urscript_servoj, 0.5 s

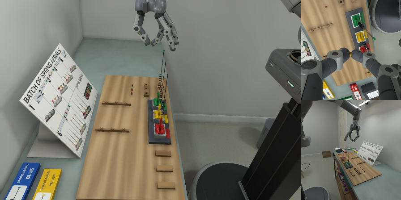R joints 62 57 76 88 158 -99 71, 606 -172 355, -8 3 -100, -92 38 8, 1, tips 0 -14 176, 30 95 176, 0 10 177, -30 95 176. Torso joints 914. Base. Camera 710 673 708, -12 -79 -60, -99 9 8
servoj([1.0865, 0.9878, 1.3201, 1.5438, 2.7590, -1.7345, 1.2338])
rq_move(254)
set_thumb([0.000, -0.014, 0.176])
set_index([0.030, 0.095, 0.176])
set_middle([0.000, 0.010, 0.177])
set_ring([-0.030, 0.095, 0.176])
set_torso([0.914])
set_base([0.000, 0.000, 0.0000])

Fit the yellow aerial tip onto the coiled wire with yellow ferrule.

servoj([1.1117, 0.8385, 1.3086, 1.8068, 2.8015, -1.4909, 1.6084])
rq_move(255)
set_thumb([0.000, -0.005, 0.172])
set_middle([0.000, -0.002, 0.172])
set_base([0.000, 0.000, 0.0003])
